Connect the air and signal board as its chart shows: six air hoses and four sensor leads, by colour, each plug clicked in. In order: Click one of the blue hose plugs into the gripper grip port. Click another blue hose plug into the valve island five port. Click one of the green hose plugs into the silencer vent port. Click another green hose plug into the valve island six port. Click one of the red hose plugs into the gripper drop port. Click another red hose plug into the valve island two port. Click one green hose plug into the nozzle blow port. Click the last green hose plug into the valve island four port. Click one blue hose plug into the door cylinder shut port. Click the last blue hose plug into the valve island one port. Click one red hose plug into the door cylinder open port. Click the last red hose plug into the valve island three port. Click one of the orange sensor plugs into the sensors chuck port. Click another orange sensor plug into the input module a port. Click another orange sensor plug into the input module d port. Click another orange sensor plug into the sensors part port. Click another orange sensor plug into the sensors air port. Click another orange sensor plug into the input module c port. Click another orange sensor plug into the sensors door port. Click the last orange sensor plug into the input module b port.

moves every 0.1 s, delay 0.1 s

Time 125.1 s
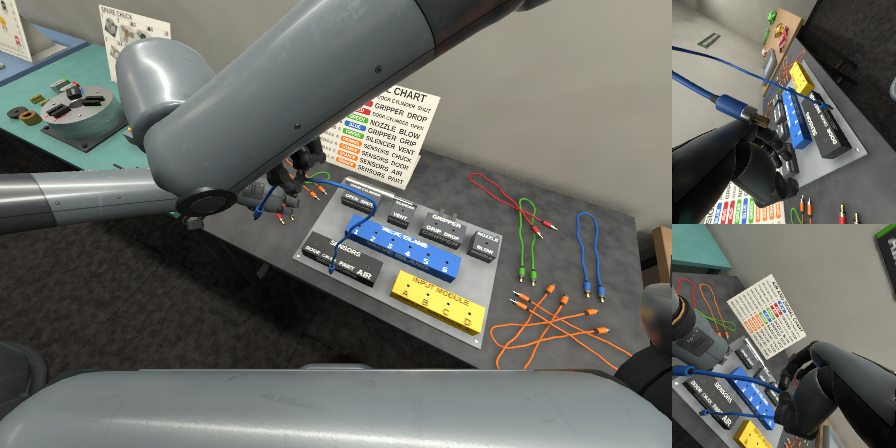C557 R487582325532594487538500593000t517536607i524553610m506545564r486543556e546499301 L466631348513588546402504521024t517474624i525433625m506433624r486432621e378547278 E500557

R507500513 L541519493507516497500
R506500511 L532517486507515497500
R505500509 L519514474507515496500
R504499508 L507513462507515496500
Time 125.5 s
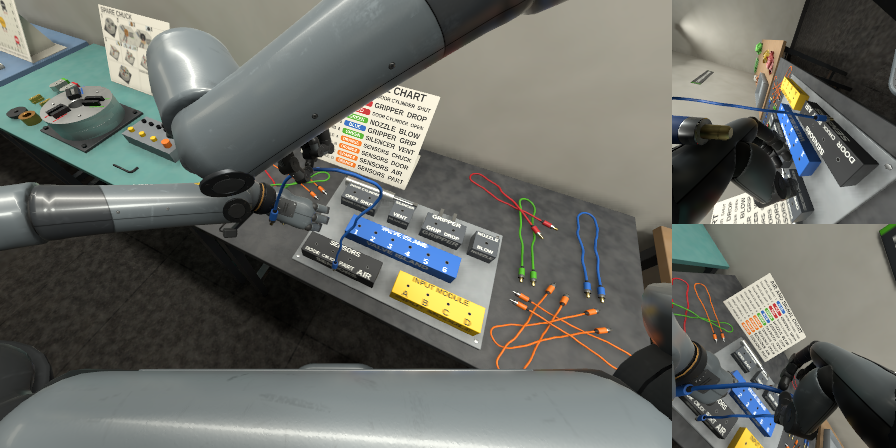C557 R490582331532594487538500593000t517536608i524553610m506545564r486543556e548500302 L483639343528582550410504544024t517474624i525433625m506433624r486432621e384558287 E500557

R503499507 L499511455506515496500
R502500505 L497509454505515495500
R502500503 L500508465504513496500
L503506480503509497500
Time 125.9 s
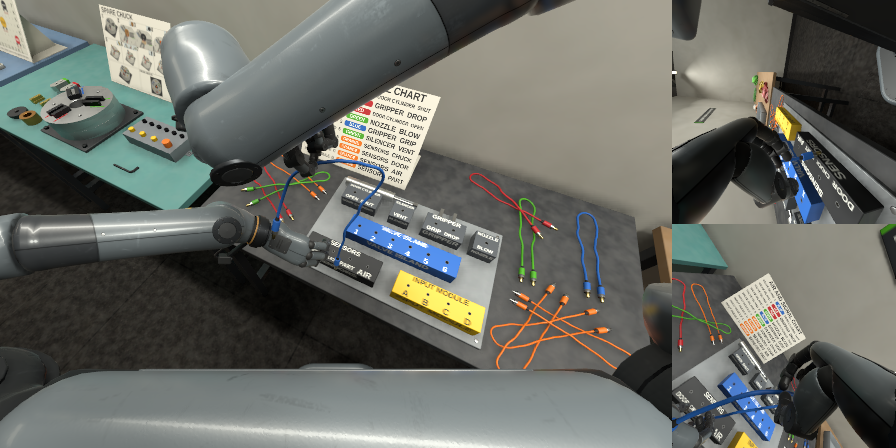C557 R491582334532594487538500593000t517536608i524553610m506545564r486543556e550501303 L483643325545575549423505563024t517474624i525433625m506433624r486432621e380563280 E500557

L504504492502505498500
hold
hold
hold
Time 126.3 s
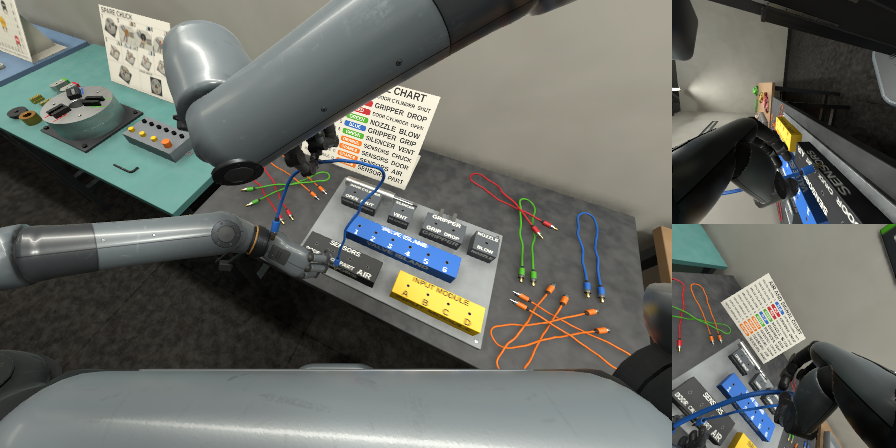C557 R491582334532594487538500593000t517536608i524553610m506545564r486543556e550501303 L485645321550573548427505568024t517474624i525433625m506433624r486432621e379565277 E500557

hold
hold
hold
hold
